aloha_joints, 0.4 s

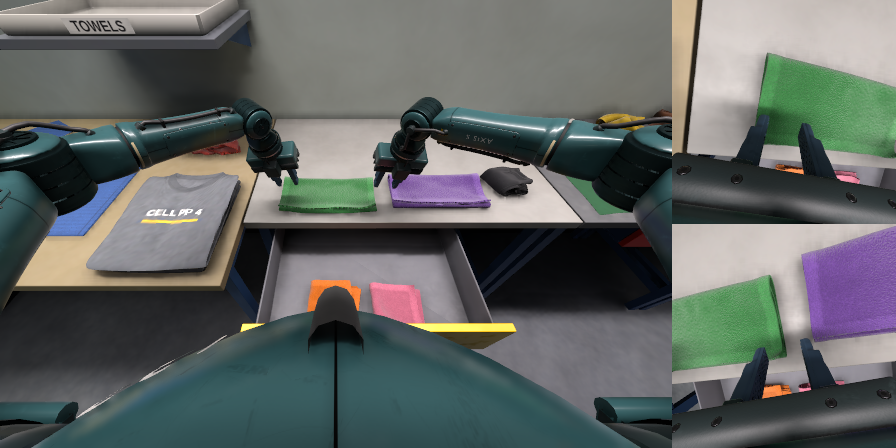R joints 86 30 -96 78 -99 65 -131, 598 -132 894, 27 13 -95, 4 -99 -13, 39. L joints 84 27 -94 71 82 -64 45, 617 133 885, 27 -15 -95, -3 -99 14, 36. Torso joints 385. Base. Head 0 50. Camera 106 1 1309, 64 0 -77, 0 -100 0
[1.462, 0.478, -1.643, 1.236, 1.427, -1.124, 0.778, 0.33, 1.501, 0.523, -1.682, 1.354, -1.726, 1.132, -2.285, 0.36, 0.385, 0.000, 0.000, 0.000, -0.001, 0.872]

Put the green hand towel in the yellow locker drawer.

[1.463, 0.475, -1.644, 1.233, 1.426, -1.124, 0.778, 0.33, 1.500, 0.524, -1.681, 1.353, -1.725, 1.131, -2.288, 0.36, 0.385, 0.001, 0.024, 0.000, -0.001, 0.871]
